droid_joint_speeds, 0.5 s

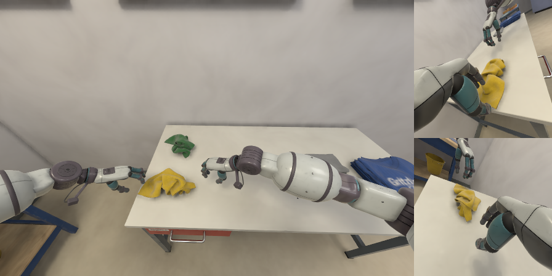R joints 64 50 -72 122 52 -46 12, 545 -26 902, 7 12 -99, 51 85 14, 44, tips 21 26 153, 30 90 155, 6 90 155. L joints 48 85 -63 113 128 -27 -70, 512 355 889, 12 -22 -97, -50 83 -25, 59, tips 21 -18 153, 30 -97 155, 6 -98 155. Torso joints 525. Base. Head 0 42. Camera 164 0 1507, 74 0 -67, 0 -100 0

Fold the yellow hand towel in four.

[0.00, 0.00, 0.00, 0.00, 0.00, 0.00, 0.00, 0.63, 0.000, 0.000, 0.000, 0.000, 0.000, 0.000, 0.000, 0.000, 0.000, -0.48, -0.13, 0.36, -0.39, 1.01, -0.49, -1.27, 0.50, 0.000, 0.000, 0.000, 0.000, 0.000, 0.000, 0.000, 0.000, 0.000, -0.001, 0.000, 0.000, 0.000, 0.00, 0.00]
